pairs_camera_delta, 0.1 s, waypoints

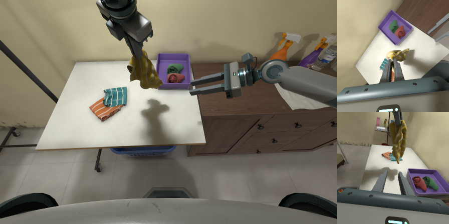R 100 -97 586, -87 12 47, 18 -83 53, 40. L -104 -196 490, -2 16 99, 77 64 -9, 9. Base. Head 0 56. Camera 1445, 0 -56 -83

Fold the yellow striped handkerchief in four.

R: position x=-6 y=+5 z=-5 rotation rx=+0.6 ry=+0.4 rz=+4.6 grip=-2 | L: position x=+1 y=-2 z=+6 rotation rx=-2.3 ry=-1.9 rz=-14.4 grip=-3 | base forward=+0 left=+0 turn_left=+0.0 | head pan=+0.1 tilt=-0.2
